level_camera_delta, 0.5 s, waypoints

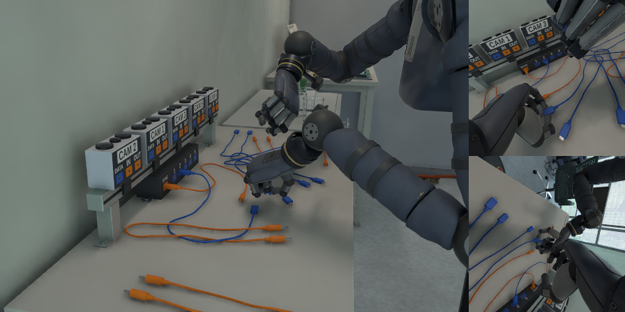R 64 260 998, -70 71 -8, 35 24 -91, 12, tips 17 28 107, 17 66 108, 7 44 74, -9 40 66, -21 39 59. L 74 378 897, 6 94 34, 95 5 -30, 4, tips 18 -33 106, 18 -60 108, 7 -44 64, -10 -42 57, -21 -41 52. Base. Camera 397, 0 31 95, 100 -1 0

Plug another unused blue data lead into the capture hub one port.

R500517500t500500500i500500500m500500500l500500500 L475439555500561500496t500498499i501504498m500500501r500499500l500500500 B500500500
